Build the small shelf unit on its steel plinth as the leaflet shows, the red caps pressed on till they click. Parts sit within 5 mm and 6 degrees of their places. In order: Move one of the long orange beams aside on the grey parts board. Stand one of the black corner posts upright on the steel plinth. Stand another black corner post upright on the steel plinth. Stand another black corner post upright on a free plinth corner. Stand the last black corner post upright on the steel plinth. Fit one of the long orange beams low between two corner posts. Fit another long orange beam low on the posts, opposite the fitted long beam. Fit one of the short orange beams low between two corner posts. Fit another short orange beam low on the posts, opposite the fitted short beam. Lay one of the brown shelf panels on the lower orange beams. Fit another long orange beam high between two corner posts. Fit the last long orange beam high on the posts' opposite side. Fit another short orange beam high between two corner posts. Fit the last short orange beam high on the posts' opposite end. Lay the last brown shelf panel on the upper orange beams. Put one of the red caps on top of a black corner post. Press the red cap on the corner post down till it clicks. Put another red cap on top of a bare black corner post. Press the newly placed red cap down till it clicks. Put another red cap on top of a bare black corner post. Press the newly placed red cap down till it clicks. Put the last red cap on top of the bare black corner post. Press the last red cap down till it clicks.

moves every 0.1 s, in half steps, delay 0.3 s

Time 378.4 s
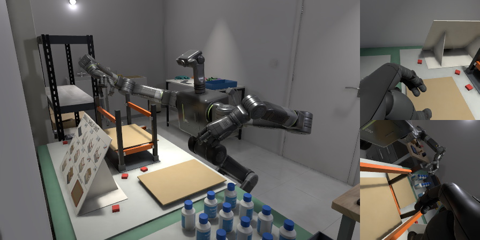C518 R403563564508591460589475463039t514520624i524574626m507574626r490540566l479539560e419565635 L527588469459576550577500563029t515475625i524431626m507431625r490460566l479461560e630579495

R435594478506528499500
R444600477506526499500
R455606480506526499500
R465608484506524499500
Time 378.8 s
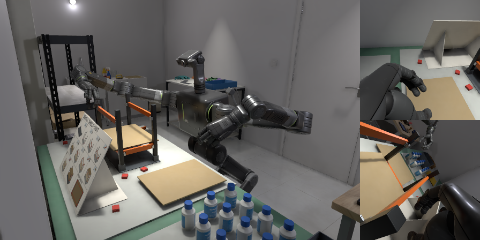C518 R385579560503592462579474444039t514520624i524574626m507574626r490540566l479539560e417570631 L527588469459577550577500563029t515475625i524431626m507431625r490460566l479461560e630579495

R474612488506524499500
R482612490507522500500
R492614491507522500500
R498602492507520500500
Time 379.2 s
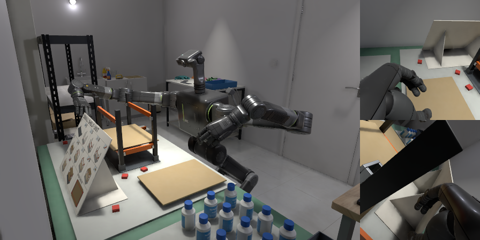C518 R376600556498594466567476429039t514520624i524574626m507574626r490540566l479539560e416579630 L527588469459576550577500563029t515475625i524431626m507431625r490460566l479461560e630579495

R502560496
R502518499501504502500
hold
hold
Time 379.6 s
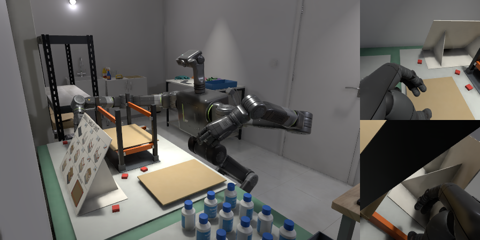C518 R373623554494596472555480419039t514520624i524574626m507574626r490540566l479539560e417589634 L527588469459576550577500563029t515475625i524431626m507431625r490460566l479461560e630579495

hold
hold
hold
R500498500
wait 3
R501534502t501505500i500495500m500495500
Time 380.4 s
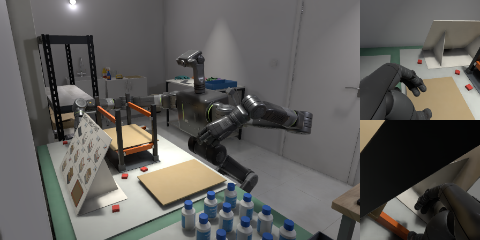C518 R373626553493596473554481418039t514520624i524574626m507574626r490540566l479539560e417590635 L527588469459576550577500563029t515475625i524431626m507431625r490460566l479461560e630579495

R504568502t501506500i500494500m500494500
R504574502t500506500i500494500m500494500
R501548502t500505500i500494500m500494500
R500528500t500504500i500494500m500494500
R501518502t500504500i500494500m500494500
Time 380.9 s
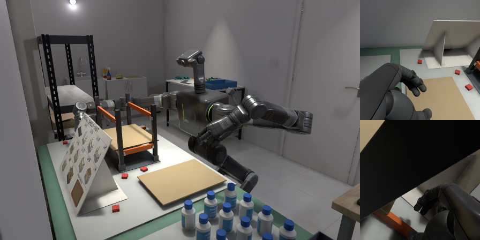C518 R374632553493596473554481418032t515523624i524570626m507571626r490540566l479539560e417593635 L527588469459576550577500563029t515475625i524431626m507431625r490460566l479461560e630579495

R501508502t500504500i500494500m500494500
Rt500504500i500494500m500494500
Rt500505500i500494500m500494500
Rt500505500i500493500m500494500
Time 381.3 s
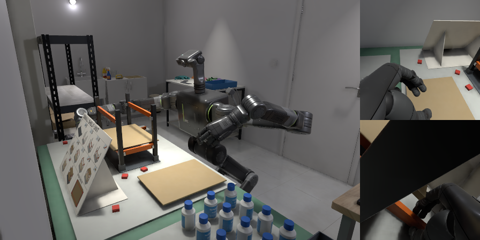C518 R374640553493596473554481418019t515529624i524563626m507563626r490540566l479539560e417597635 L527588469459576550577500563029t515475625i524431626m507431625r490460566l479461560e630579495

Rt500505500i500493499m500493499
Rt500505498i499497498m499497498r500500499
Rt501513495i498495497m499495496r500500497l500500498
R498500501t502521492i498492496m499492495
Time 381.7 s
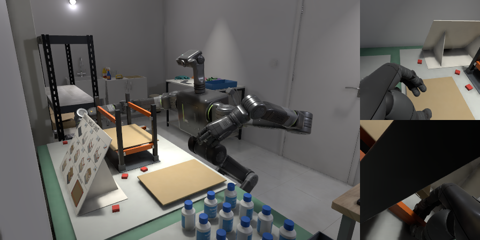C518 R374641553493596473554481418009t515533625i524557626m507557626r490540566l479539560e418597635 L527588469459576550577500563029t515475625i524431626m507431625r490460566l479461560e630579495

Rt502521492i498491496r500500497l501500497
Ri498490496m499491496r500500497
Rr500500497l501501497
Rr500500497
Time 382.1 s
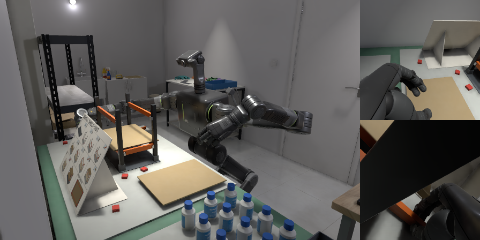C518 R374641553493596473554481418006t515534624i524555625m506555625r490540564l479539558e418597635 L527588469459576550577500563029t515475625i524431626m507431625r490460566l479461560e630579495

Rr500500497l500500498
Rl501498500
hold
hold
Rl501499501
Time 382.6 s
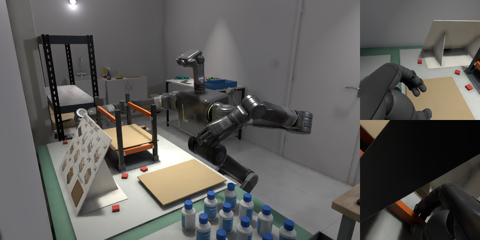C518 R374641553493596473554481418006t515534624i524555625m506555625r491540559l479540554e418597635 L527588469459576550577500563029t515475625i524431626m507431625r490460566l479461560e630579495

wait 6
R499490503e498488504
R499480503
R499466503
R501456502
R500448500
R500448500
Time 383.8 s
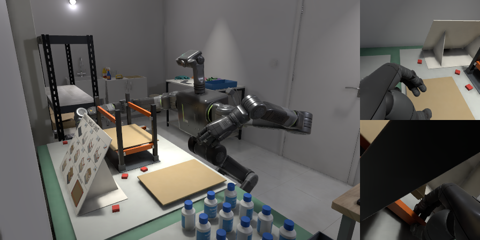C518 R373639553493596473554481418006t515534624i524555625m506555625r491540559l480537555e417595636 L527588469459577550577500563029t515475625i524431626m507431625r490460566l479461560e630580495

R501464502
R501486502
hold
hold
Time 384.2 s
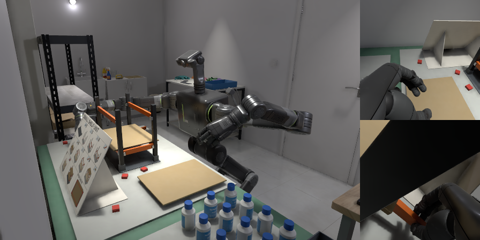C518 R374630553493596473554481418006t515534624i524555625m506555625r491540559l480537555e417591636 L527588469459576550577500563029t515475625i524431626m507431625r490460566l479461560e630580495

hold
R499494503490494506500
R499490505478488511500
R493480509466484513500
R488466512456484512500
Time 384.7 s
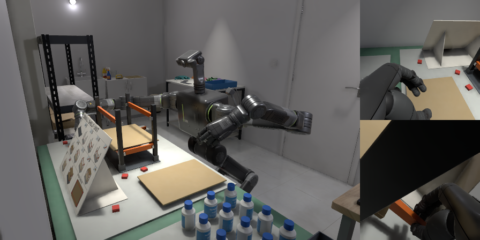C518 R374628553493596473554481418006t515534624i524555625m506555625r491540559l480537555e417591636 L527588469459576550577500563029t515475625i524431626m507431625r490460566l479461560e630580495

R478446513449486512500
R466428518446488511500
R459412520448494506500
R455404522453502500500
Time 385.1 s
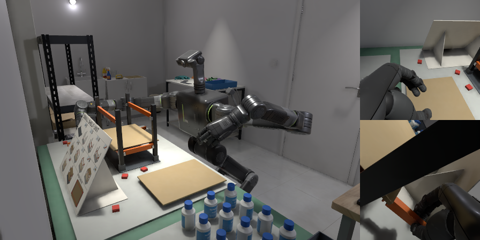C518 R372624553489587453563469429006t515534624i524555625m506555625r491540559l480537555e417594640 L527588469459576550577500563029t515475625i524431626m507431625r490460566l479461560e630580495

R454400528458508497500
R453400535465514496500
R453406547469520491500
R454408556472526489500
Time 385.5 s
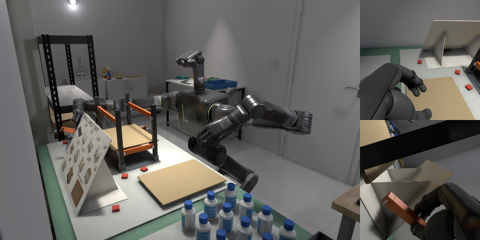C518 R364607556488564424568450446006t515534624i524555625m506555625r491540559l480537555e417595639 L527588470459577550577500563029t515475625i524431626m507431625r490460566l479461560e630580495

R457408561477532486500
R460408566484536481500
R465412566494542478500
R469416565503544477500
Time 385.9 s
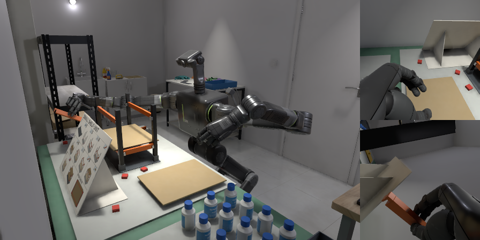C518 R355587564480547414558435451006t515534624i524555625m506555625r491540559l480537555e417592641 L527588469459576550577500563029t515475625i524431626m507431625r490460566l479461560e630580495

R481424558515544475500
R492436549523538472500
R504448542532532471500
R516460535538526470500
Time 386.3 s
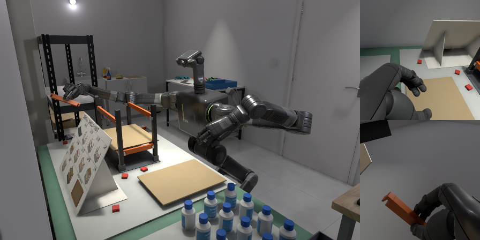C518 R346569578463546420533425442006t515534624i524555625m506555625r491540559l480537555e421588656 L527588470459577550577500563029t515475625i524431626m507431625r490460566l479461560e630580495

R534472529544516471500
R549484524545506470500
R566496521546496472500
R581504519545486473500
